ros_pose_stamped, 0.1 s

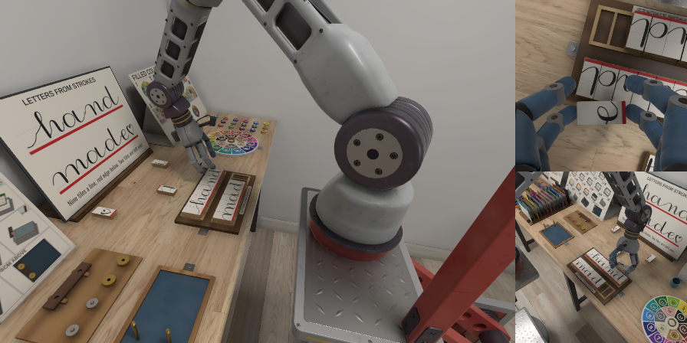R 651 -285 74, -40 -15 -90, -29 96 -3, 52, tips 18 -34 147, 18 34 147, -18 35 146, -18 -35 147. Base. Camera 399 419 521, 10 -84 -54, -98 -18 9
pose: {position: {x: 0.6514, y: -0.2850, z: 0.0737}, orientation: {x: 0.141, y: -0.965, z: 0.049, w: 0.215}}
gripper: {position: 0.0522}
thumb: {thumb_x: 0.0184, thumb_y: -0.0342, thumb_z: 0.1467}
index: {index_x: 0.0184, index_y: 0.0340, index_z: 0.1466}
middle: {middle_x: -0.0184, middle_y: 0.0347, middle_z: 0.1465}
ring: {ring_x: -0.0184, ring_y: -0.0350, ring_z: 0.1465}
base: {forward: 0.0000, left: 0.0000, turn_left: 0.000}

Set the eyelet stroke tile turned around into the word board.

pose: {position: {x: 0.6181, y: -0.2918, z: 0.0731}, orientation: {x: 0.324, y: -0.920, z: 0.092, w: 0.199}}
gripper: {position: 0.0523}
thumb: {thumb_x: 0.0184, thumb_y: -0.0343, thumb_z: 0.1467}
index: {index_x: 0.0184, index_y: 0.0342, index_z: 0.1467}
middle: {middle_x: -0.0184, middle_y: 0.0328, middle_z: 0.1461}
ring: {ring_x: -0.0184, ring_y: -0.0334, ring_z: 0.1462}
base: {forward: 0.0000, left: 0.0002, turn_left: 0.000}
